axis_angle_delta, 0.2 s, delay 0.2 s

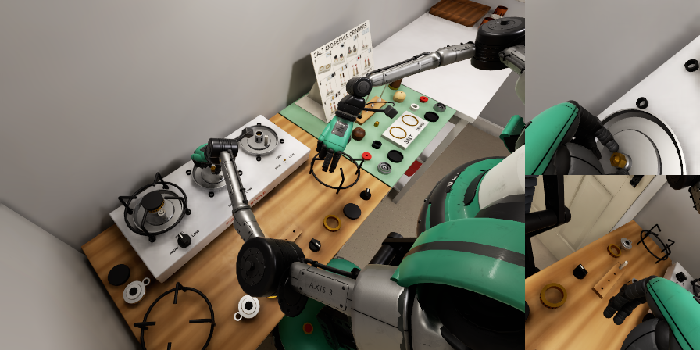R 347 -115 184, -1 -1 -100, -26 97 0, 40, tips 15 19 125, 24 74 126, 7 75 126, -10 40 66, -21 39 59. L 636 126 102, 0 0 -100, -100 3 0, 11, tips 15 -28 124, 15 -65 126, 6 -43 73, -10 -41 64, -21 -39 58. Base. Camera 157 390 790, 40 -43 -81, -71 -71 2

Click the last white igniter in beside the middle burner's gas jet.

right position: 0.0 0.0 0.0; gripper: 4.0; thumb: 0.0 0.0 0.0; index: 0.0 0.0 0.0; middle: 0.0 0.0 0.0; ring: 0.0 0.0 0.0; little: 0.0 0.0 -0.1
left position: -1.3 0.2 2.8; rotation: 0.00 0.00 -1.00 1.5; gripper: 1.4; thumb: 0.0 0.2 0.0; index: 0.0 -0.2 0.0; middle: 0.0 0.0 0.2; ring: 0.0 0.0 0.1; little: 0.0 -0.1 0.1
base: 0.0 0.0 0.0
